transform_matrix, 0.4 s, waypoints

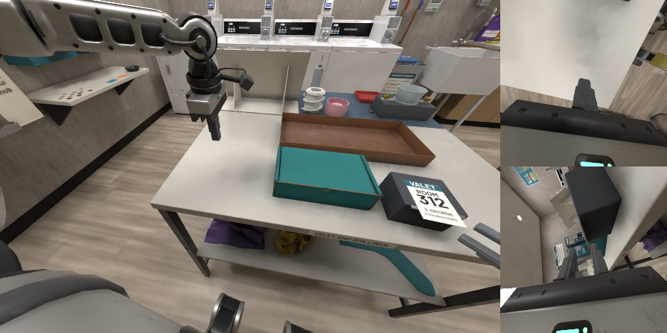R 383 -335 85, 68 73 -8, -12 0 -99, 26. L 446 232 152, 7 1 -100, -99 -15 -7, 0. Base. Camera 118 26 397, 69 23 -69, 32 -95 0
right matrix: 0.728 -0.119 0.675 0.383 -0.680 -0.002 0.733 -0.335 -0.086 -0.993 -0.082 0.085; gripper: 0.026
left matrix: 0.146 -0.987 0.068 0.446 -0.989 -0.146 0.011 0.232 -0.001 -0.069 -0.998 0.152; gripper: 0.000
base: 0.000 0.000 0.000

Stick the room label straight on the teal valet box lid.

right matrix: 0.725 -0.126 0.677 0.405 -0.683 -0.003 0.730 -0.311 -0.090 -0.992 -0.088 0.075; gripper: 0.000
left matrix: 0.146 -0.987 0.068 0.452 -0.989 -0.146 0.011 0.213 -0.001 -0.069 -0.998 0.152; gripper: 0.001
